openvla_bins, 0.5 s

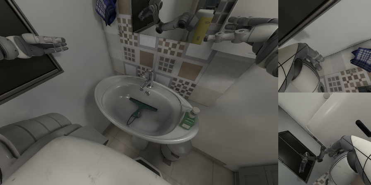R 233 -179 263, -60 -53 61, 79 -51 34, 104, tips 9 -10 133, 25 112 135, 7 113 135, -11 113 131. L -325 -219 392, 81 -36 46, 56 28 -78, 94, tips 9 10 133, 22 -112 135, 6 -88 132, -12 -95 132. Camera 1389, 0 -67 -74

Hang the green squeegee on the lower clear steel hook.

128 128 128 128 128 128 255 128 128 128 128 128 128 128 128 128 128 128 128 128 128 128 128 128 128 179 128 128 128 126 128 128 129 143 97 128 148 86
